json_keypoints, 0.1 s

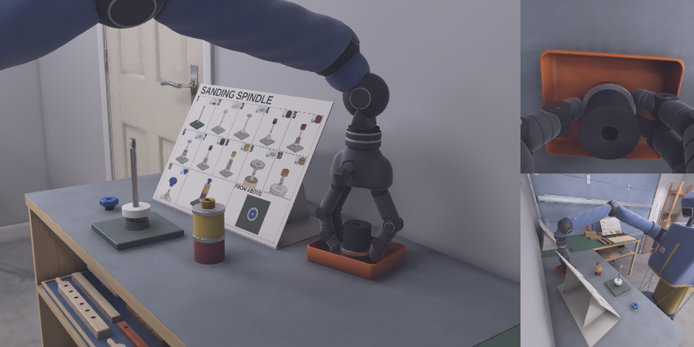R 993 -77 33, 0 0 -100, -61 79 0, 50, tips 0 -37 176, 15 36 178, -15 35 178. Base. Camera 592 -1005 425, 22 94 -26, 97 -23 1
{"arm": {"points": [993.0, -77.1, 153.2, 1013.8, -104.6, 33.1, 971.3, -48.9, 33.4], "thumb": [0.0, -37.1, 176.4], "index": [15.2, 35.6, 178.1], "middle": [-15.2, 35.2, 178.3]}, "base": [0.0, 0.0, 0.000]}

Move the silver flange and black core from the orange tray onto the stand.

{"arm": {"points": [992.8, -76.6, 170.6, 1009.2, -98.1, 50.4, 975.8, -54.3, 50.7], "thumb": [0.0, -27.4, 174.4], "index": [15.2, 27.8, 176.8], "middle": [-15.2, 27.4, 176.9]}, "base": [0.0, -0.1, -0.001]}
